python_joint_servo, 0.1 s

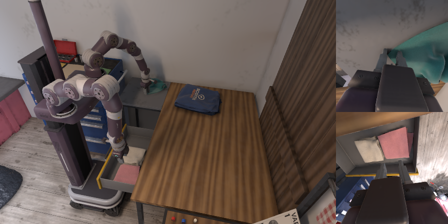R joints 13 63 -1 123 -70 -10 56, 359 -220 886, 0 17 -98, -1 -98 -17, 35. L joints 57 57 52 48 -3 20 106, 293 547 814, 2 6 -100, 34 94 7, 28. Torso joints 843. Base. Camera 721 -936 1865, -12 76 -64, 98 18 3
right.servo_j([0.231, 1.108, -0.011, 2.148, -1.214, -0.181, 0.983])
right.gripper.move(0.035)
left.servo_j([0.986, 0.986, 0.905, 0.839, -0.050, 0.345, 1.850])
left.gripper.move(0.028)
torso.move(0.843)
base.move(0.000, 0.000, 0.000)

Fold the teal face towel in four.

right.servo_j([0.229, 1.106, -0.011, 2.150, -1.215, -0.181, 0.985])
left.servo_j([0.988, 1.000, 0.896, 0.828, -0.051, 0.353, 1.849])
left.gripper.move(0.023)
